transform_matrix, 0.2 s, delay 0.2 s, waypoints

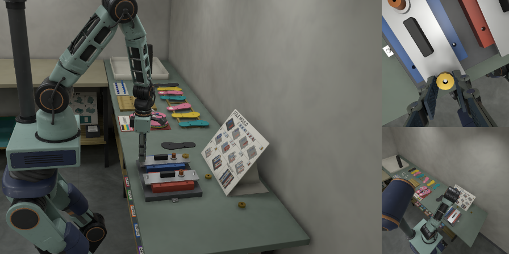R 340 97 820, 0 0 -100, -23 -97 0, 28. Base. Camera 137 -1208 1559, 27 87 -41, 96 -26 8
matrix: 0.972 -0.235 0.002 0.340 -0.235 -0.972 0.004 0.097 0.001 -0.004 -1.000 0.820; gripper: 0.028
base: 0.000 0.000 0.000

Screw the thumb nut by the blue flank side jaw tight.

matrix: 0.774 -0.633 0.004 0.340 -0.633 -0.774 0.002 0.097 0.001 -0.004 -1.000 0.820; gripper: 0.021
